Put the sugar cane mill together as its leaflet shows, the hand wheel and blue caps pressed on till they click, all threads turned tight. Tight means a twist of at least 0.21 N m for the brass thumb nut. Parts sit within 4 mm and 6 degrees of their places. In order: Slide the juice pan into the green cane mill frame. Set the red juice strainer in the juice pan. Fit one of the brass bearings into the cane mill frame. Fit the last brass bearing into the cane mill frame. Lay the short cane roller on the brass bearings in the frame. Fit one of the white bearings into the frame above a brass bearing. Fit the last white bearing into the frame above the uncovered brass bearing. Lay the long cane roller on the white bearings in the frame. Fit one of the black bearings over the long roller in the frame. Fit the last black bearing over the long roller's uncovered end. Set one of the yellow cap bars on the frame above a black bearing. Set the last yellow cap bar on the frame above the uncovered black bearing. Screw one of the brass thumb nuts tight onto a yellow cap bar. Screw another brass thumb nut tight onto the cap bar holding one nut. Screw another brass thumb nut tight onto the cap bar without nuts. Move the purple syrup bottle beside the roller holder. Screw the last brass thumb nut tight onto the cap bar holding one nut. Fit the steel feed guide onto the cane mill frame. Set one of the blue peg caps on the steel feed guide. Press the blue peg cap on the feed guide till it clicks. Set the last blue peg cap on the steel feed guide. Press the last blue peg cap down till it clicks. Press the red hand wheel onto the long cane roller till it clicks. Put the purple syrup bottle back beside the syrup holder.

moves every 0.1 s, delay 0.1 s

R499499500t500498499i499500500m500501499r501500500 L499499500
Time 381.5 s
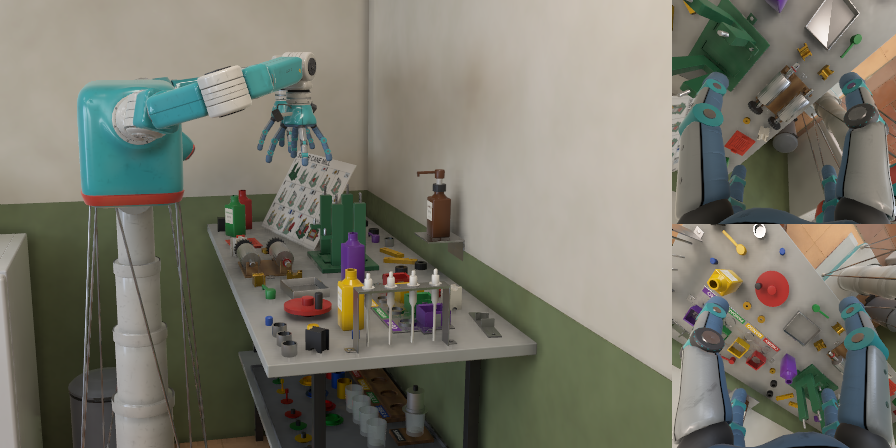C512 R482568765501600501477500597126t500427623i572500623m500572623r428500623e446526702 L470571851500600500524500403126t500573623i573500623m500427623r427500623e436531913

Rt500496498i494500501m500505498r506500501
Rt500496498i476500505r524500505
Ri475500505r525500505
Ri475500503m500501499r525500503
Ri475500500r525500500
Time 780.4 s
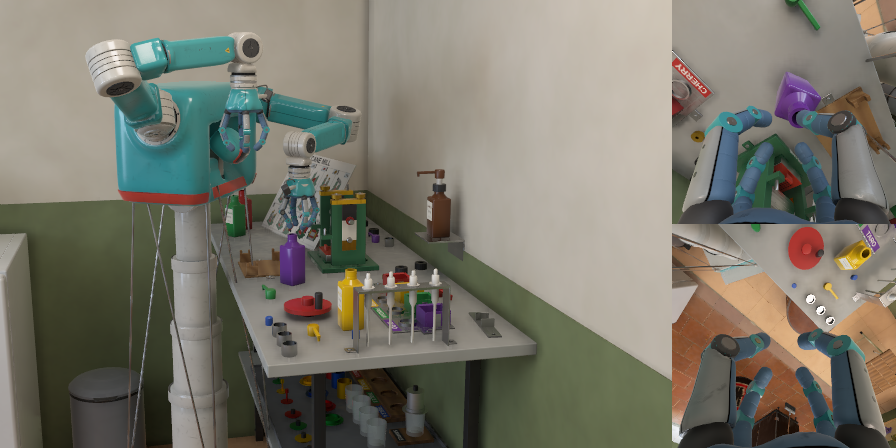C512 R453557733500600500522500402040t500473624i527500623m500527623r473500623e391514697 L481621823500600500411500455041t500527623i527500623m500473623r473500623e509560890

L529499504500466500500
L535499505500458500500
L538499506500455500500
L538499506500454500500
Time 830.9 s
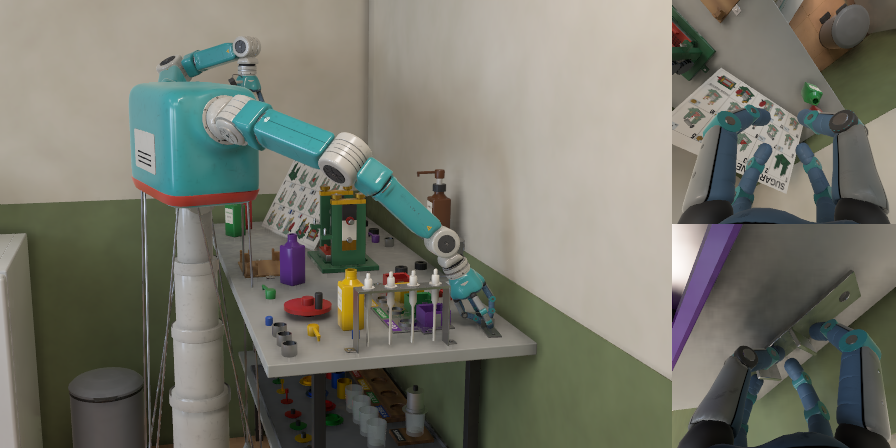C512 R591658735550586505586450510005t500492622i541500623m500510623r459500623e509565730 L433557945500600500406500467041t500527623i527500623m500473623r473500623e370526973

Rt500493502i491500500r508500499
Rt500492503i489500501r512500500
Rt500491503i489500500r512500500
Rt500491504i488500500r511500500
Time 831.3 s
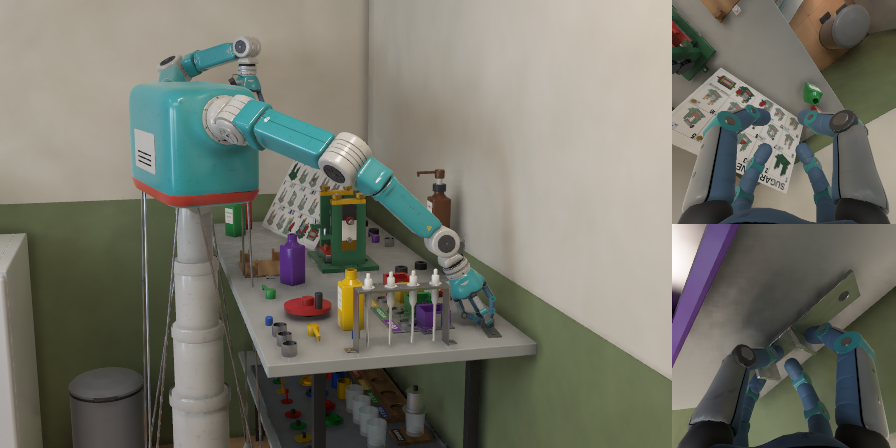C512 R591658735550586505586450510006t500490622i533500624m500510623r468500623e509565730 L433557945500600500406500467041t500527623i527500623m500473623r473500623e370526973

Rt500491505i488500499r509500500
Ri488500499r510500499
Rt500492505i486500497r512500498
Rr513500497
Rt500493503r513500497
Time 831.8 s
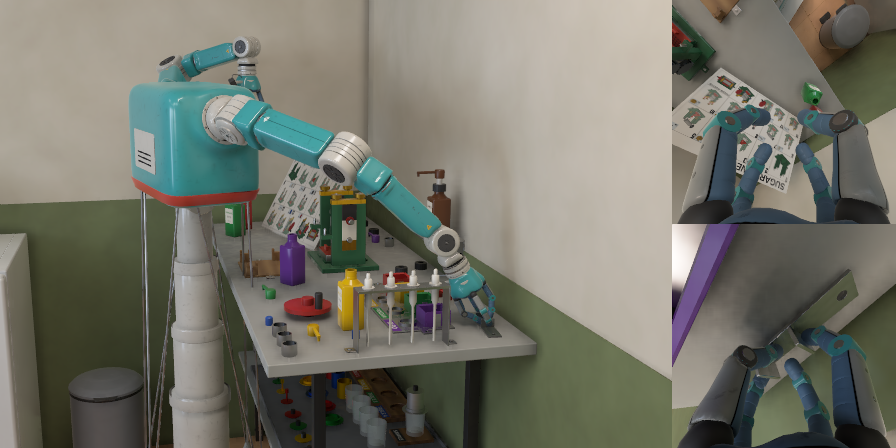C512 R591657735550586505586450510007t500490624i532500625m500510623r471500625e509564730 L433557945500600500406500467041t500527623i527500623m500473623r473500623e370526973

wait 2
R500499499
R500494499
R500487499t500501498
R500481500
R500481500t500506494
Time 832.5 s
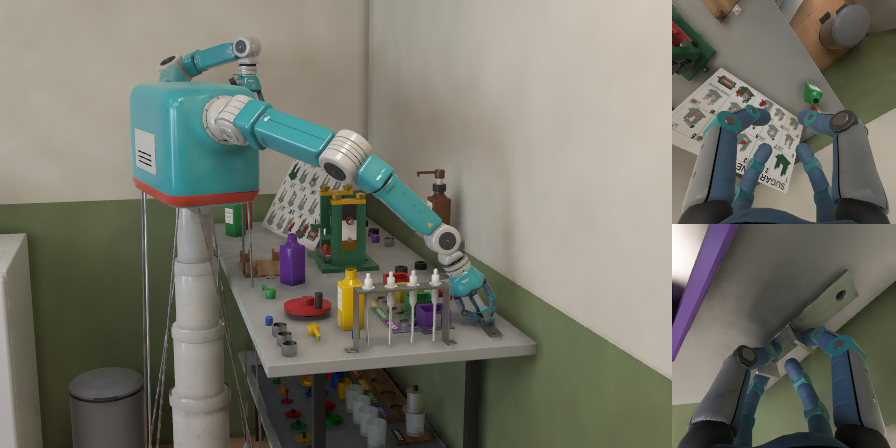C512 R591654735550587505586450510008t500488624i532500625m500510623r471500625e509560728 L433557945500600500406500467041t500527623i527500623m500473623r473500623e370526973

R499486500t500502498
R499492500t500500501
hold
hold
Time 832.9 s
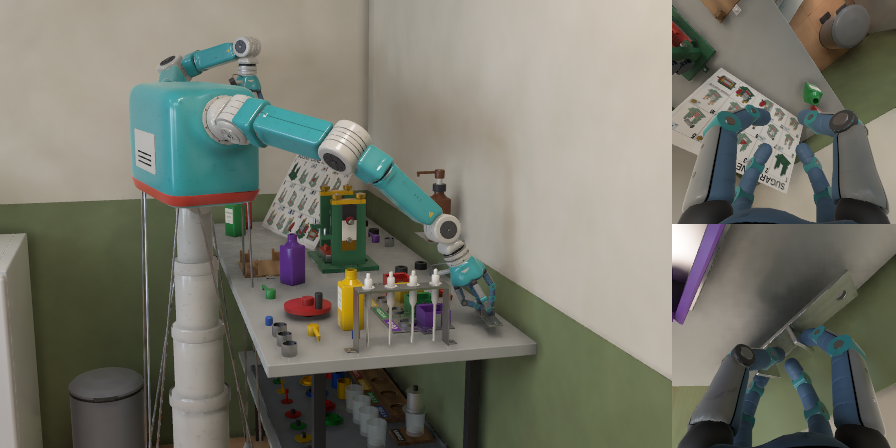C512 R591650735550587505586450510005t500491622i532500625m500510623r471500625e509557727 L433557945500600500406500467041t500527623i527500623m500473623r473500623e370526973

hold
hold
hold
R495494507e504489502
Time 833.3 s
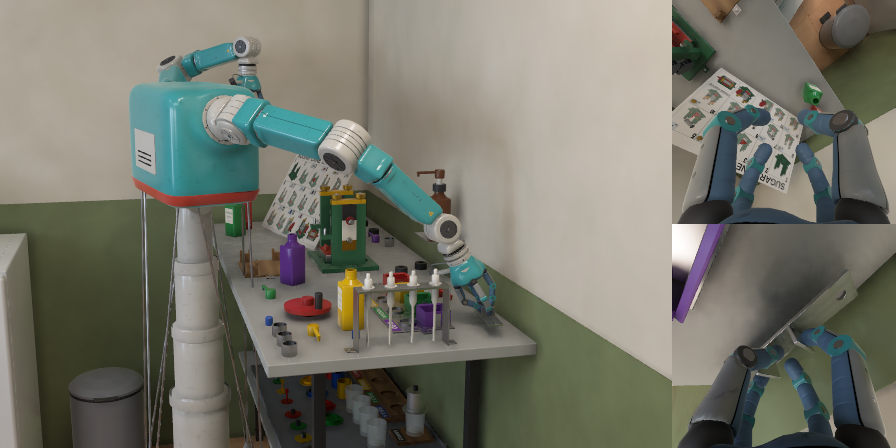C512 R591650735550587505586450510006t500491623i532500625m500510623r471500625e509557727 L433557945500600500406500467041t500527623i527500623m500473623r473500623e370526973

R489490516
R483486523
R478485526500499501500
R476483529
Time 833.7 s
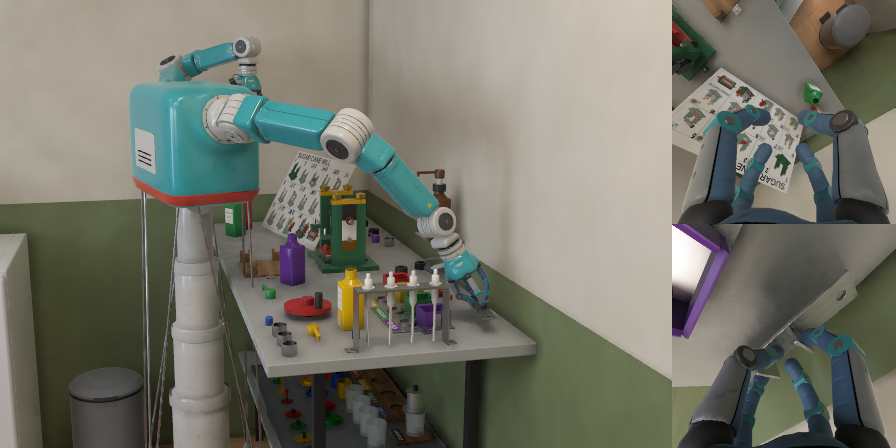C512 R585645744549587506586450511006t500491623i532500625m500510623r471500625e510546727 L433557945500600500406500467041t500527623i527500623m500473623r473500623e370525973

R471480535
R467475544
R465473547500499500500
R465474547
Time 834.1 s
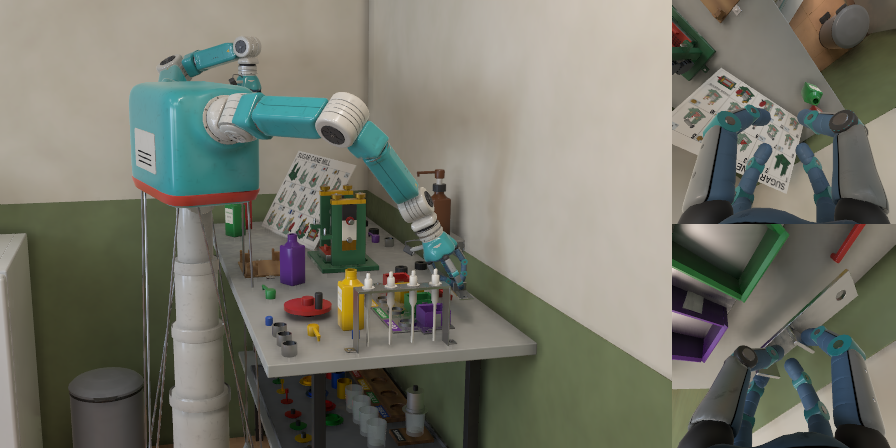C512 R573638759549587506586451511006t500491623i531500625m500510623r471500625e506540723 L433557945500600500406500467041t500527623i527500623m500473623r473500623e370525973

R465475547500499500500
R465474548
R465474548500499500500e507494509
R464475548e511496514
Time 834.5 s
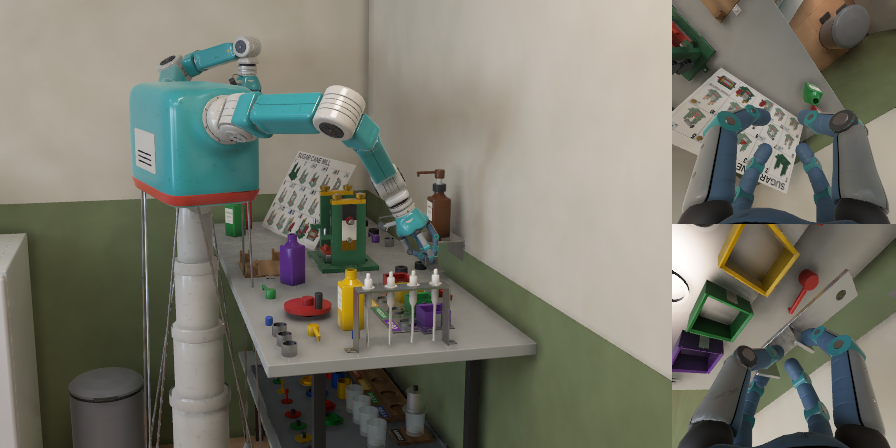C512 R558627779549587507586451512006t500491623i531500625m500510623r471500625e507537724 L433557945500600500406500467041t500527623i527500623m500473623r473500623e370526973

R464475548500498501500e514496518
R464475547
R465474547
R464475546500499500500
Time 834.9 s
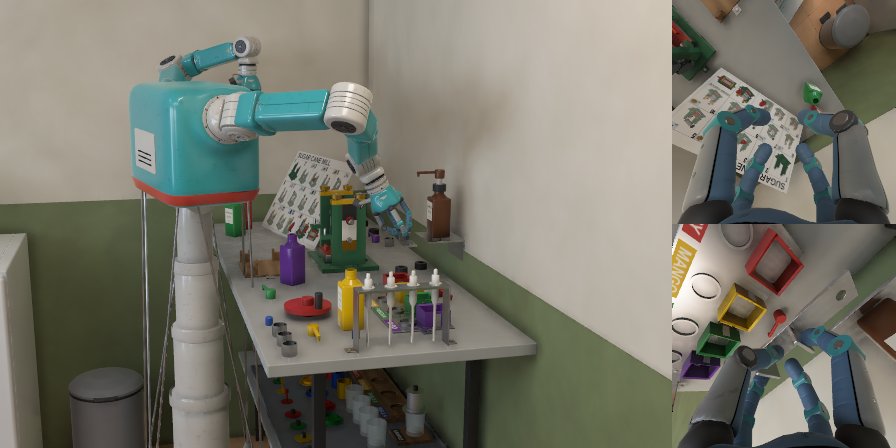C512 R543617800548587507586451514006t500491623i531500625m500510623r471500625e513537733 L433557945500600500406500467041t500527623i527500623m500473623r473500623e370525973

R464474547
R465474547500499501500e521497546
R465474547500499501500e519494552
R464475548e516494559
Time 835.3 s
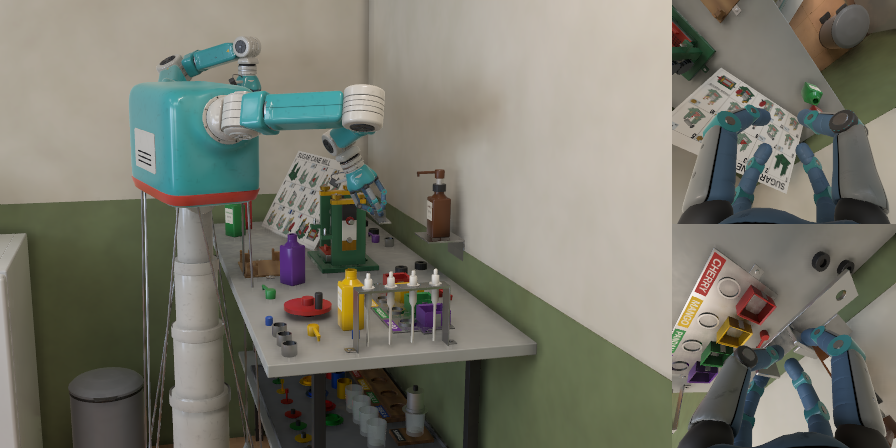C512 R528606820547588508586452515006t500491623i531500625m500510623r471500625e522536753 L433557945500600500406500467041t500527623i527500623m500473623r473500623e370525973

R464475547500499500500
R465474547
R464474547500499500500
R464474547e494489563
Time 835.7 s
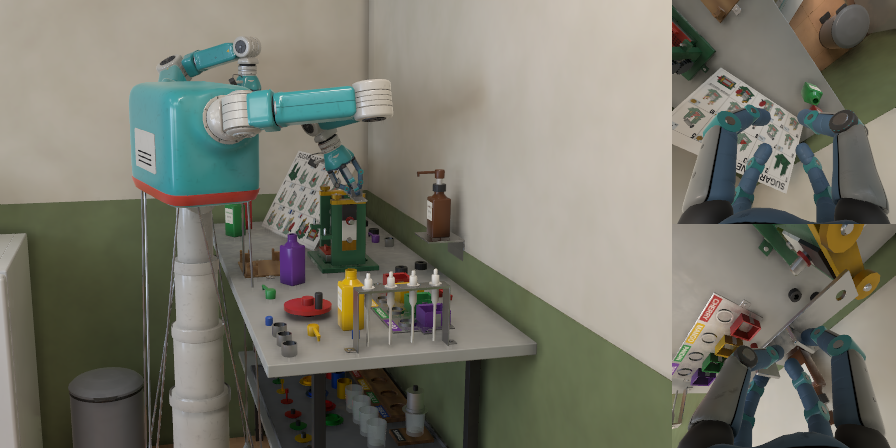C512 R510595844547588508586452517006t500491623i531500625m500510623r471500625e525534780 L433557945500600500406500467041t500527623i527500623m500473623r473500623e370525973

R465475547501499501500e488486559
R465475547501498501500
R465476546
R466480543500499500500
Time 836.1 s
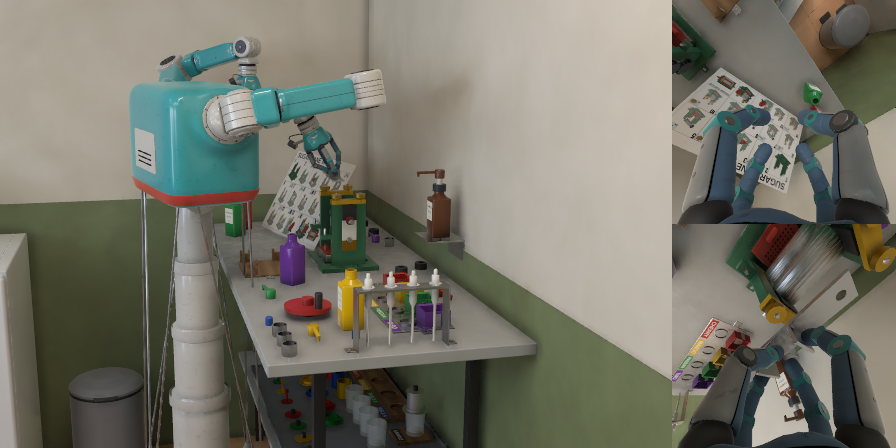C512 R497586861546588510586453518006t500491623i531500625m500510623r471500625e518528805 L433557945500600500406500467041t500527623i527500623m500473623r473500623e370525973

R473495535
R480513525500499500500
R490535512501499500500
R496550504501499500500e498528509
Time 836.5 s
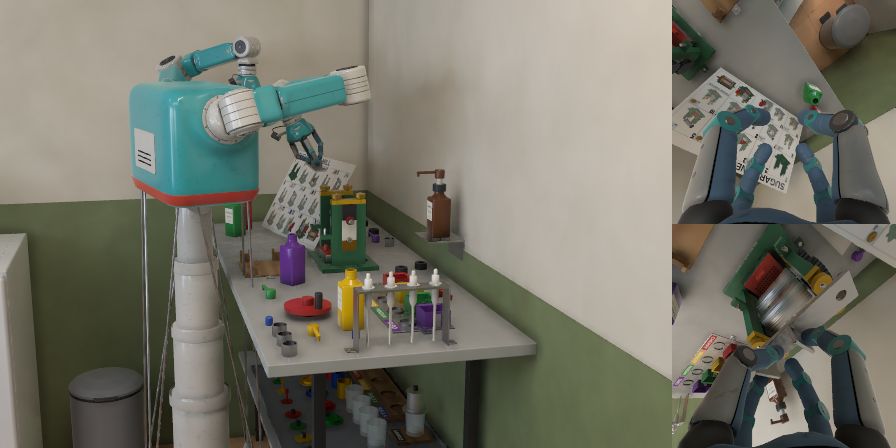C512 R486587875546588510586453519006t500491623i532500625m500510623r471500625e512532819 L433557945500600500406500467041t500527623i527500623m500473623r473500623e370525973

R499557500e500532505 L500498499500499500500
R499557499500498501500e499535504 L499498500e501500500
R501551499e499532502 Le498497500
R503541499e498526501
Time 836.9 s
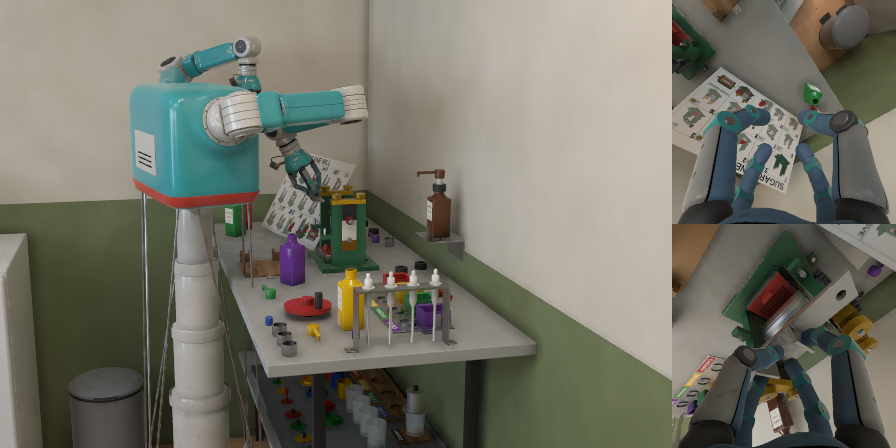C512 R486612876545589510586453521006t500491623i531500625m500510623r471500625e511546821 L433557945500600500406500466041t500527623i527500623m500473623r473500623e370526973

R505526500
R507515502
R507506502
R505502500
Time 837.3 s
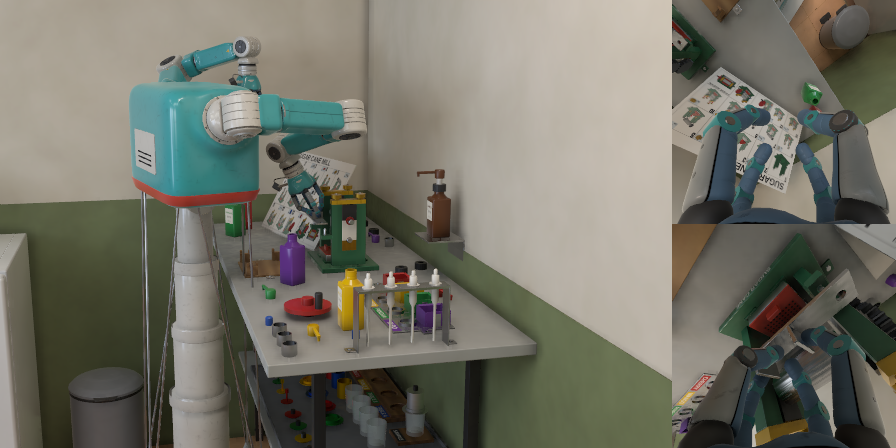C512 R489624876545589511586454521006t500491623i531500625m500510623r471500625e511551820 L433557945500600500406500466041t500527623i527500623m500473623r473500623e370526973

hold
L499499499
R499498500
hold
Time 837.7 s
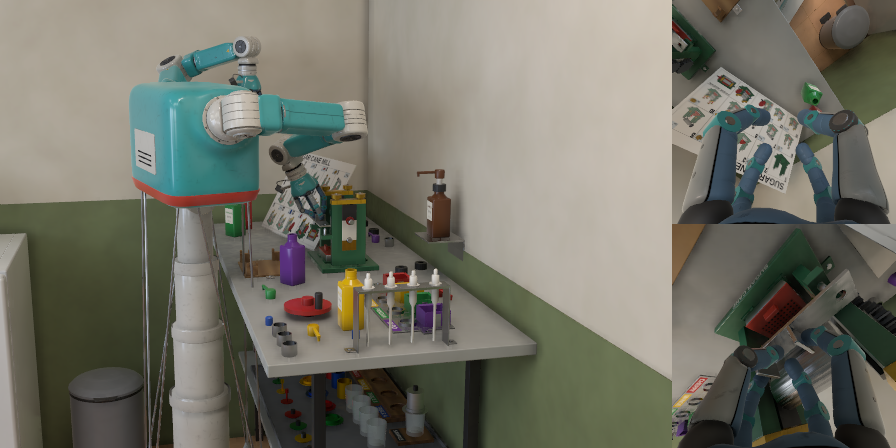C512 R490624876545589511586454521006t500491623i531500625m500510623r471500625e511552820 L433557945500600500406500466041t500527623i527500623m500473623r473500623e370526973

hold
R499499498
R500500497500499499500
R501504497
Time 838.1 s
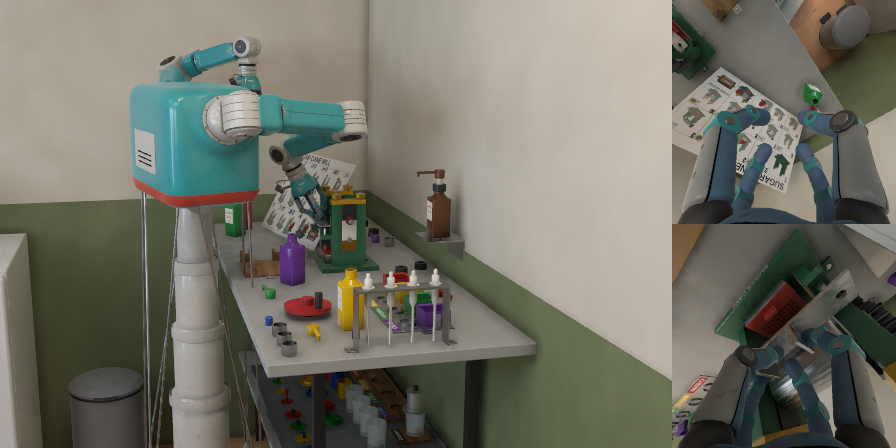C512 R490624876545588511586453521006t500491623i531500625m500510623r471500625e512552820 L433557945500600500406500466041t500527623i527500623m500473623r473500623e370526973

R500508498
R499510499
R499510499
R499508500
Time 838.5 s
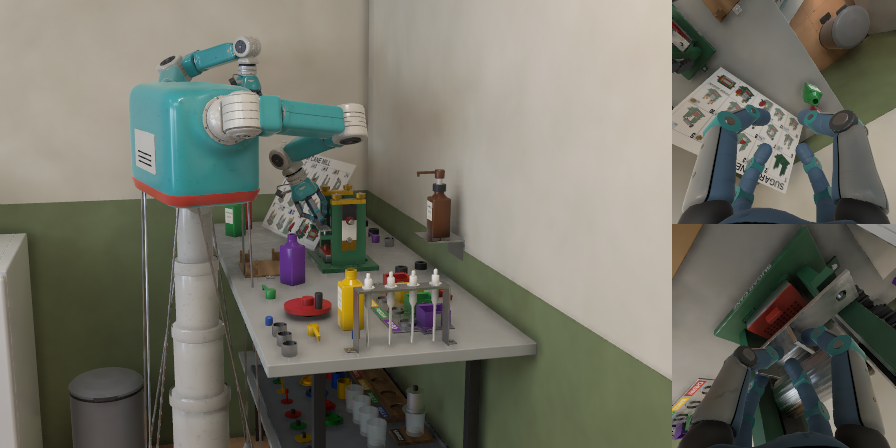C512 R491628875546588511586453521006t500491623i531500625m500510623r471500625e511555819 L433557945500600500406500466041t500527623i527500623m500473623r473500623e370526973

R499505500
R499502499
R499500499
hold
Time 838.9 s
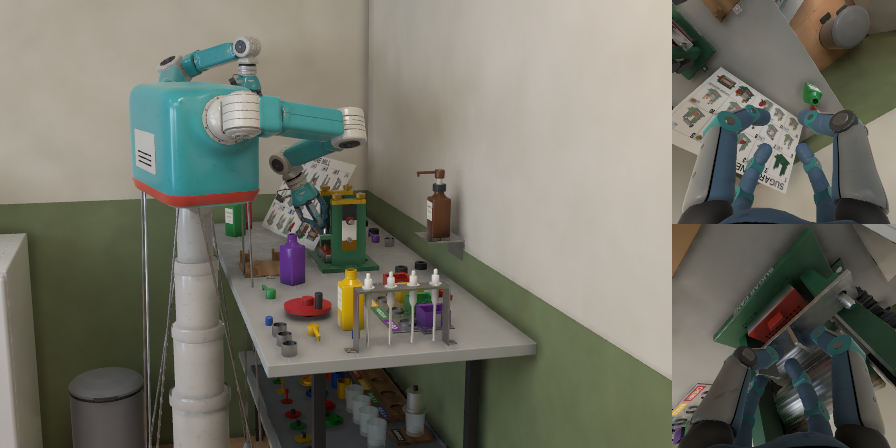C512 R491631876546588511585453521006t500491623i532500625m500510623r471500625e511556820 L433557945500600500406500466041t500527623i527500623m500473623r473500623e370526973

hold
Rt500499500i511500500r489500500
Ri513500500r487500500
Ri514500500r487500500
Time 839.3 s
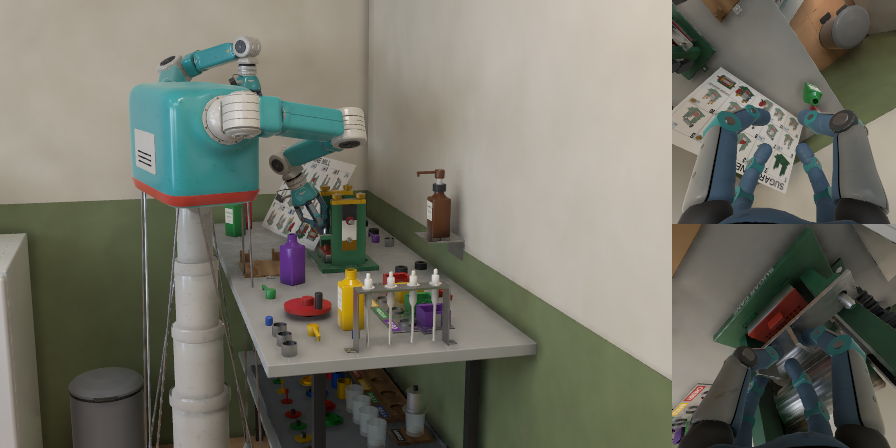C512 R491631876546588511586453521006t500490623i534500625m500510623r468500625e511556820 L433557945500600500406500466041t500527623i527500623m500473623r473500623e370526973

Ri508500499r492500499
Ri500500498r500500498
Ri496500498r503500498
hold
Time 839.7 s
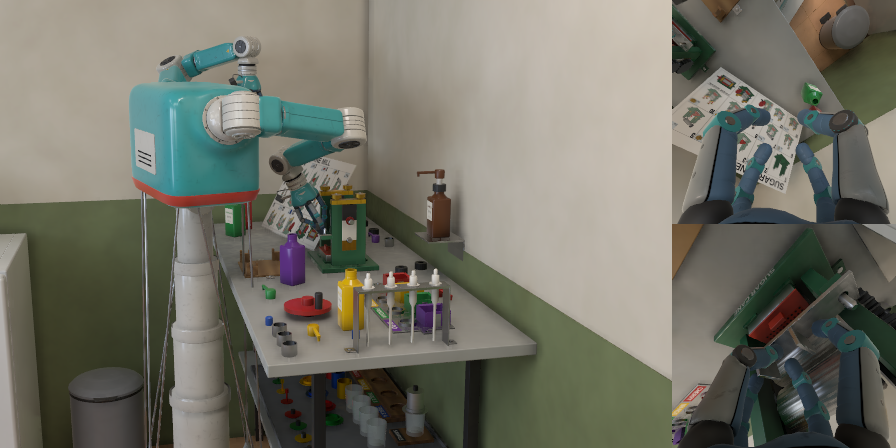C512 R491631875546588511586453521007t500490623i543500624m500510623r460500624e511556820 L433557945500600500406500466041t500527623i527500623m500473623r473500623e370526973

hold
hold
R500492500
R500485500
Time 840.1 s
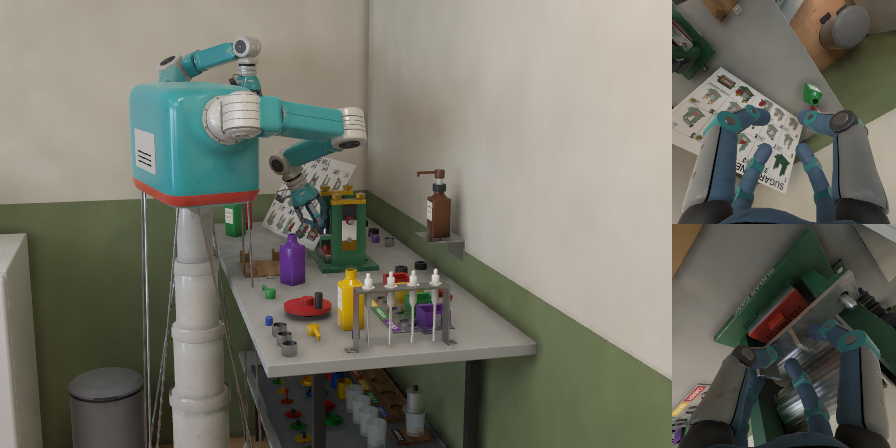C512 R491631875546588511586453521007t500490623i540500623m500510623r462500623e511555819 L433557945500600500406500466041t500527623i527500623m500473623r473500623e370526973

R499482500e502487500
R499484499
R499490500
R499496500
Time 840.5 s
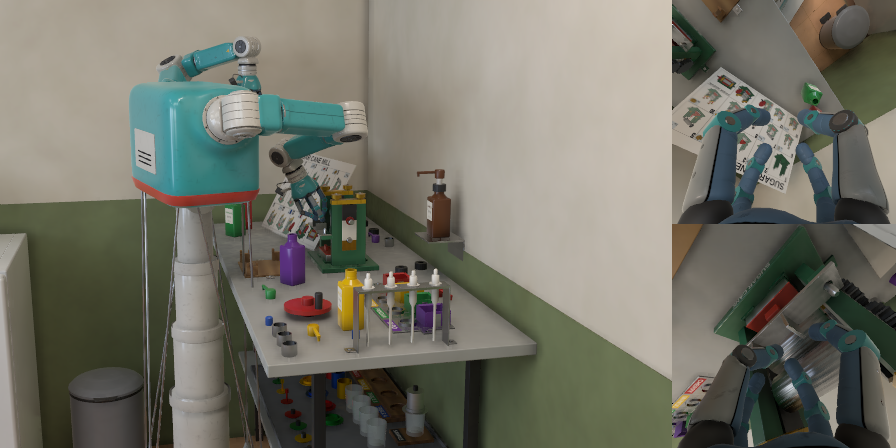C512 R491624875546588511586453521007t500490623i540500623m500510623r462500623e512551819 L433557945500600500406500466041t500527623i527500623m500473623r473500623e370525973

hold
hold
Rt500489500i485500500m500511500r513500500
Ri490500503
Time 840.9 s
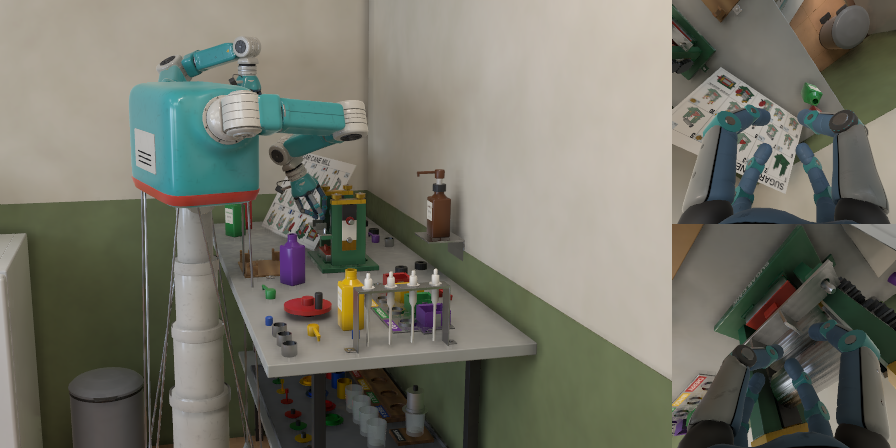C512 R491624876546588511586453521007t500490623i540500623m500510623r462500623e512551819 L433557945500600500406500466041t500527623i527500623m500473623r473500623e370525973

Rt500490500i478500494r512500500
Ri478500492
Ri478500491
Ri480500489
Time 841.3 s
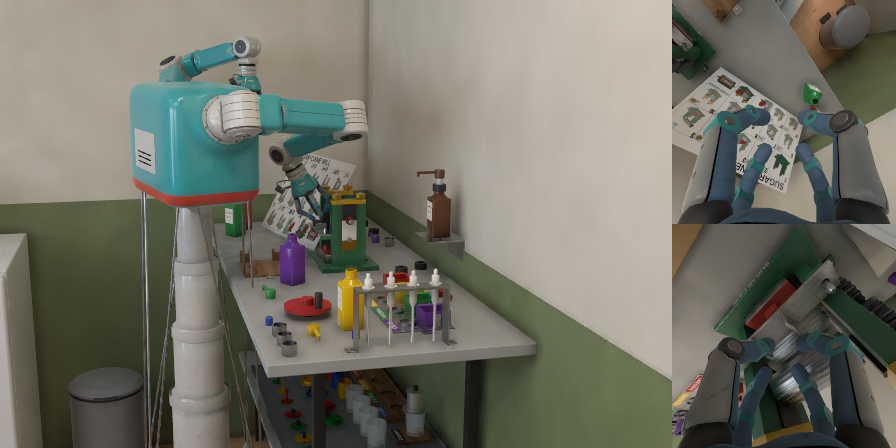C512 R491624876546588511586453521028t500478623i517500619m500520623r475500623e512551819 L433557945500600500406500466041t500527623i527500623m500473623r473500623e370525973

Ri482500487m500501500
Ri483500486
Ri485500485
Ri487500484
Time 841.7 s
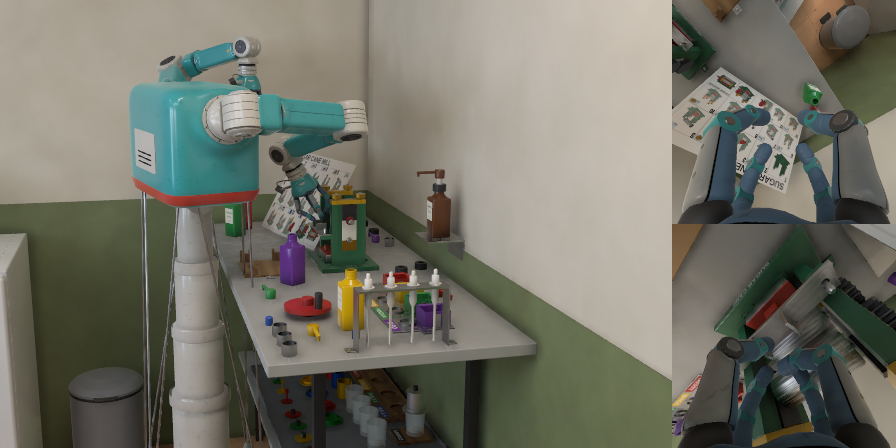C512 R491624876546588511586453521029t500478623i496500605m500521623r475500623e512551819 L433557945500600500406500466041t500527623i527500623m500473623r473500623e370525973

Ri489500484
hold
R500497499i496500493
R500488499
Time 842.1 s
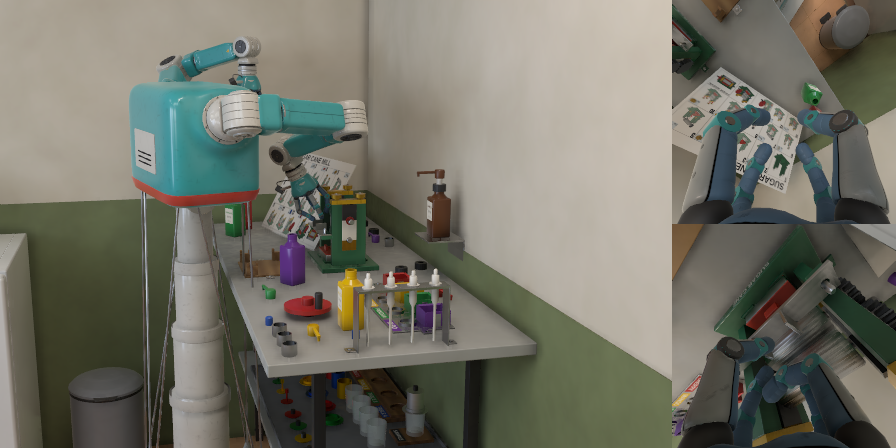C512 R491624875546588511586453521030t500478623i484500588m500521623r475500623e512551819 L433557945500600500406500466041t500527623i527500623m500473623r473500623e370525973

R500477500
R500462500
R499452500e503470496 Le500500500
R499457500e501472498
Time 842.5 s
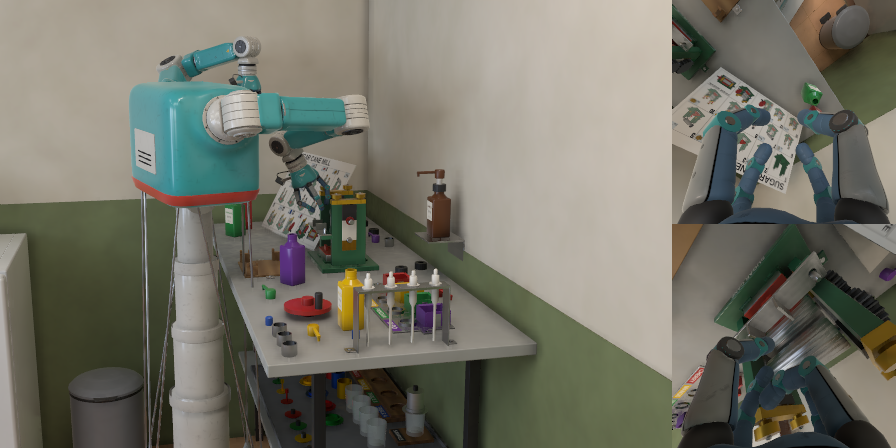C512 R491612876546588511586453521030t500478623i483500587m500521623r475500623e513542818 L433557945500600500406500466041t500527623i527500623m500473623r473500623e370525973

R499470499
R500484499
hold
hold
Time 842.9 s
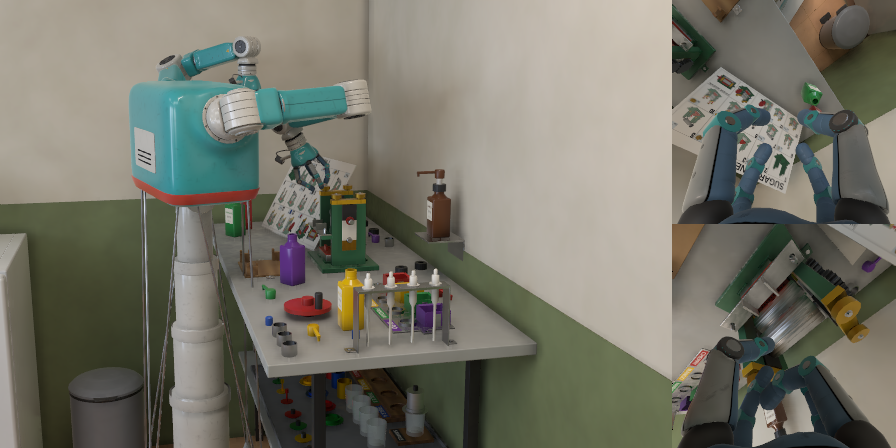C512 R491602875546588511586453521030t500478623i483500587m500521623r475500623e514537817 L433557945500600500406500466041t500527623i527500623m500473623r473500623e370525973

hold
B499500500
B490500500
B477500500
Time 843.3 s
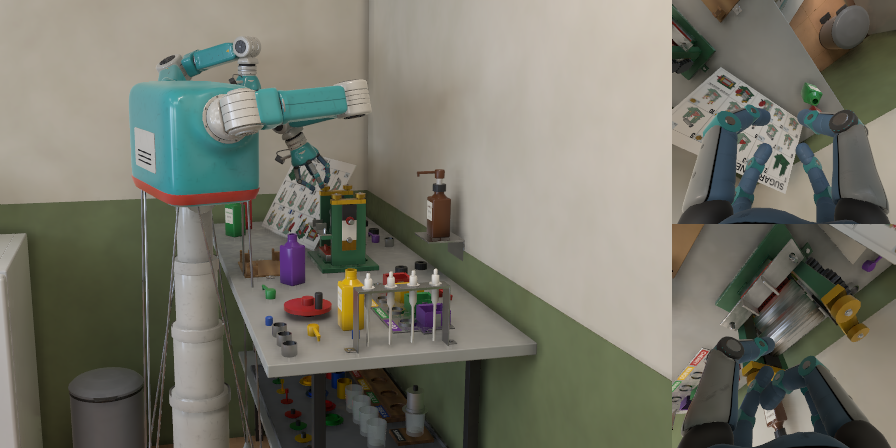C512 R491602875546588511586453521030t500478623i483500587m500521623r475500623e512537816 L433558945500600500406500466041t500527623i527500623m500473623r473500623e368525972

B467500503
R494496497501500499500 B467499505
R498498500 B476499505
hold
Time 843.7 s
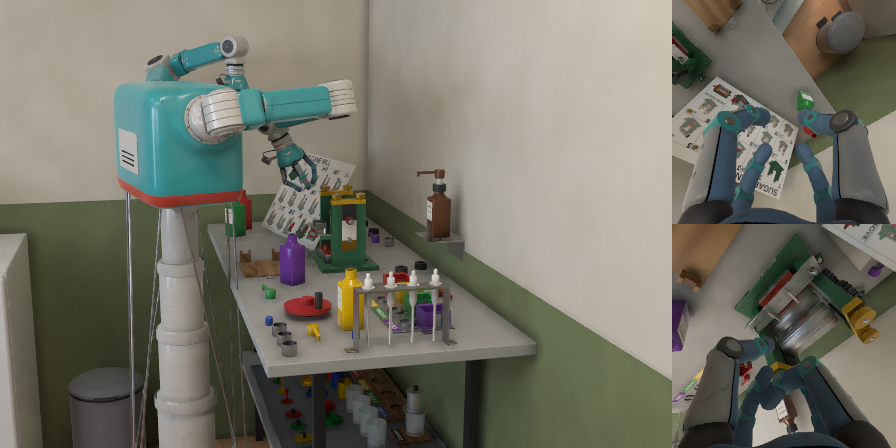C512 R477601868547588512585452521030t500478623i483500587m500522623r475500623e501537810 L420557938500600500406500466041t500527623i527500623m500473623r473500623e357525967

hold
hold
hold
hold
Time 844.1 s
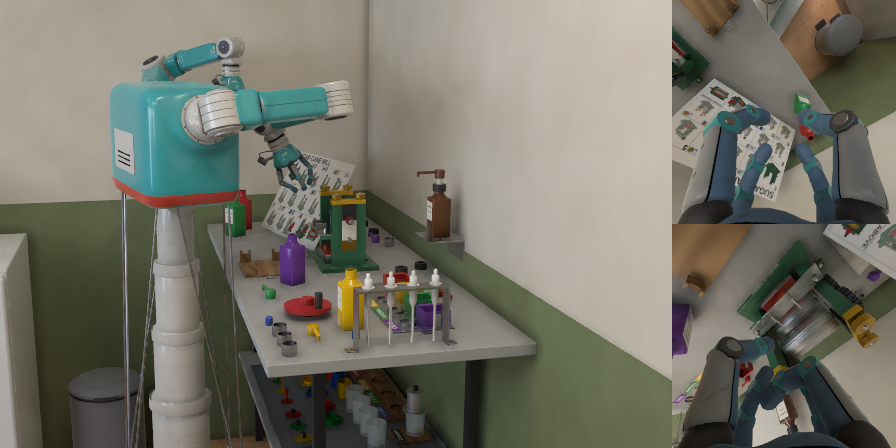C512 R478602870546588512586453521030t500478623i483500587m500522623r475500623e500537811 L421558939499600500406499466041t500527623i527500623m500473623r473500623e356525966

hold
hold
hold
hold
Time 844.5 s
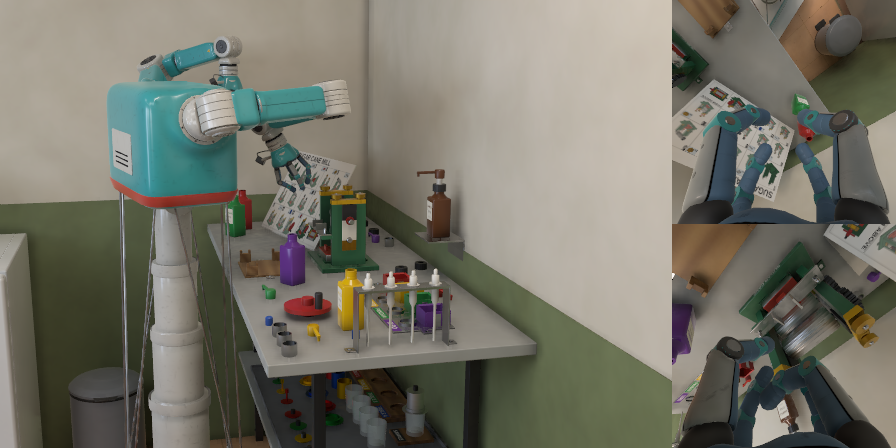C512 R478602870546588512585453521030t500478623i483500587m500522623r475500623e500537811 L420558939500600500406500466041t500527623i527500623m500473623r473500623e356525966

hold
R506501492500499500500 B500500500
R516504484499498501500
R527508473499496503500
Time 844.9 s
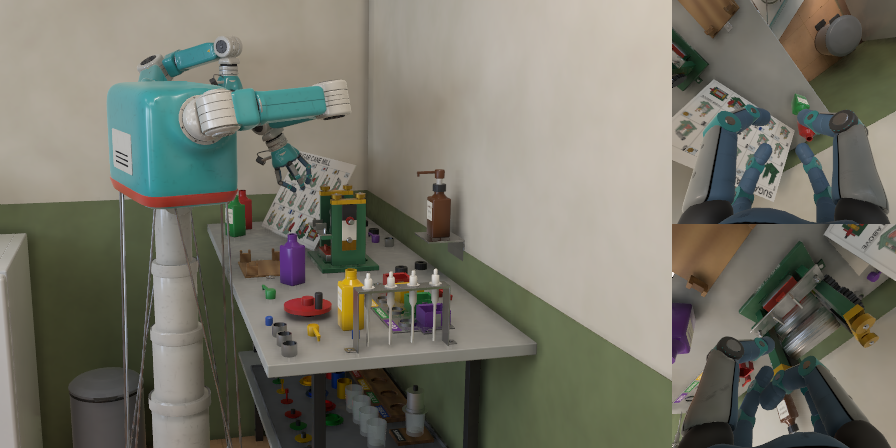C512 R479602867546588512585453522030t500478623i483500587m500521623r475500623e503537807 L419557939500600500406500466041t500527623i527500623m500473623r473500623e356525966

R535511463499494504500
R540513457499493504500e521500439
R542513456499493504500
R543513455498493504500
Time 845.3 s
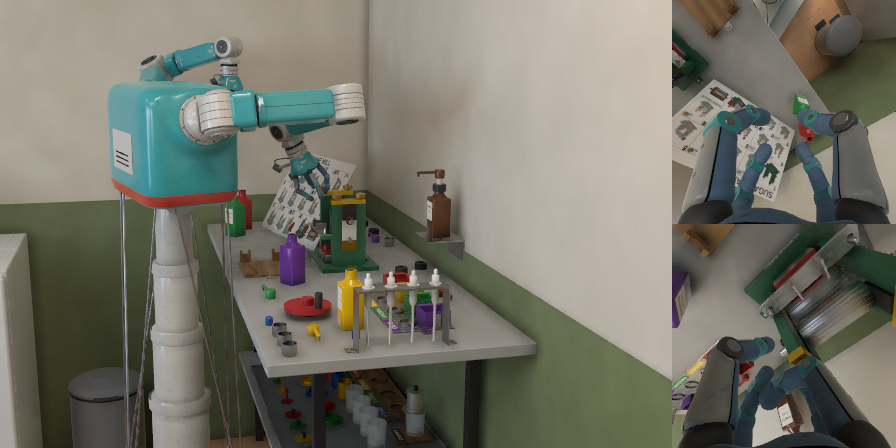C512 R497608849539591515585459532030t500478623i483500587m500522623r475500623e512538782 L420557939500600500406500466041t500527623i527500623m500473623r473500623e356525966

R543513455498493503500
R542513455499493503500e498496440
R540512454499493504500
R534509451499494504500
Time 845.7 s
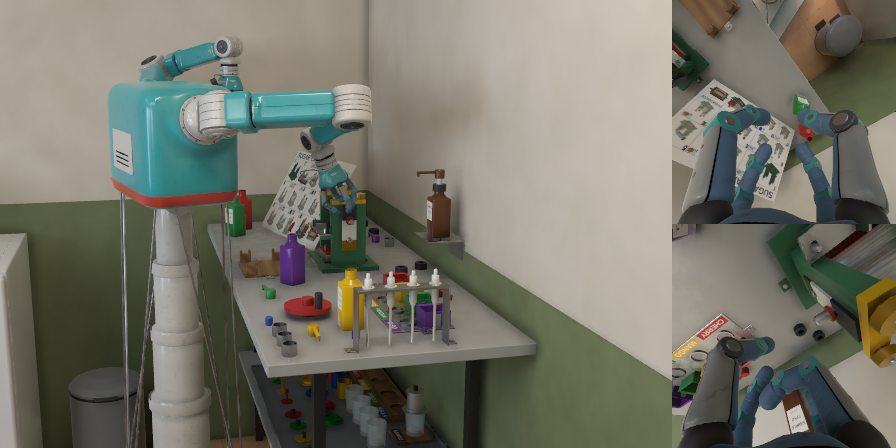C512 R514614832533593517584463540030t500478623i483500587m500522623r475500623e511537755 L420558939500600500406500466041t500527623i527500623m500473623r473500623e356526966

R524507447499495504500
R512504442499496504500
R503500438498497505500e475486448
R500498436498497505500e470483450
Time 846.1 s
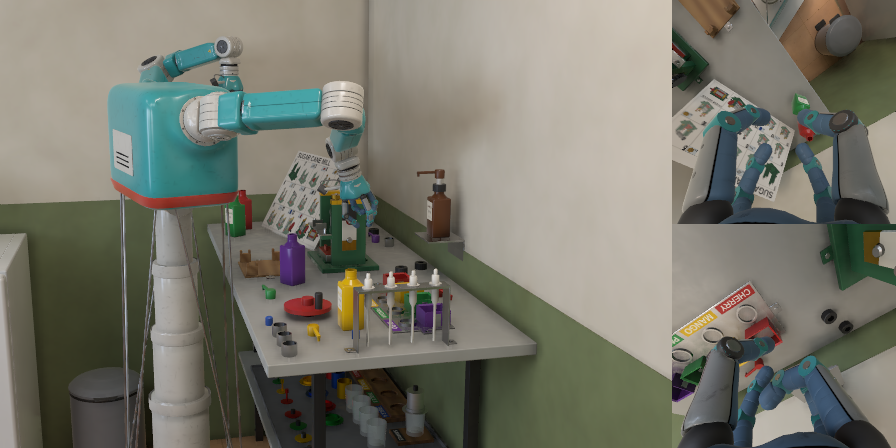C512 R523617809526595517583469547030t500478623i483500587m500522623r475500623e503533731 L420557939500600500406500466041t500527623i527500623m500473623r473500623e356525966

R499499437498498505500
R499500436498498505500
R499499437499498505500
R499498437499498505500
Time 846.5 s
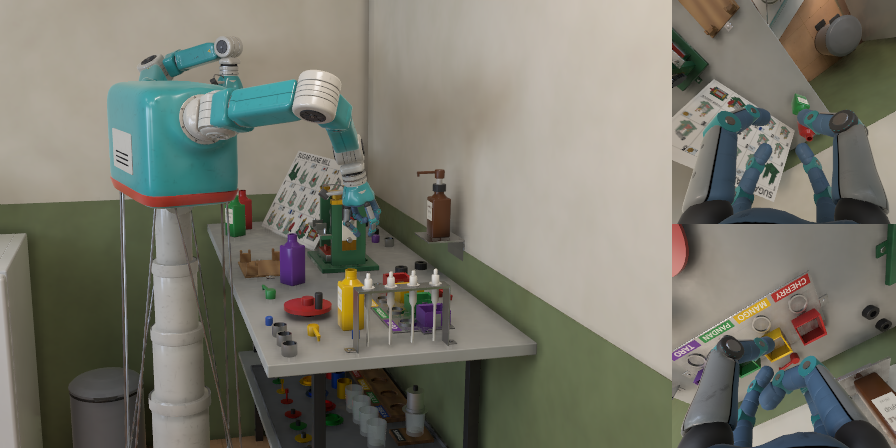C512 R522617781518597516583476550030t500478623i483500587m500522623r475500623e487527713 L420557939500600500406500466041t500527623i527500623m500473623r473500623e356525966

R499498437498497505500
R499499437498497504500
R499499437498497504500
R499499436499497505500
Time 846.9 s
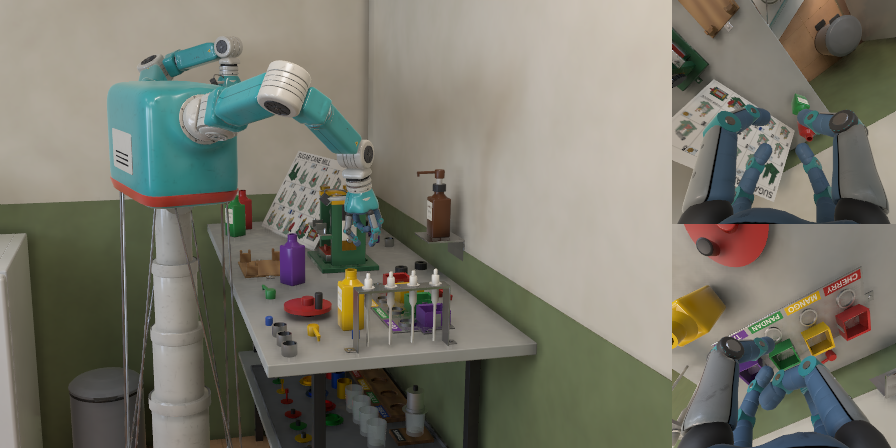C512 R522617754511598514583483553030t500478623i483500587m500522623r475500623e472523703 L420557939500600500406500466041t500527623i527500623m500473623r473500623e356525966

R499500438499497505500
R498508442499497505500
R496518451498496505500
R493533460498494505500
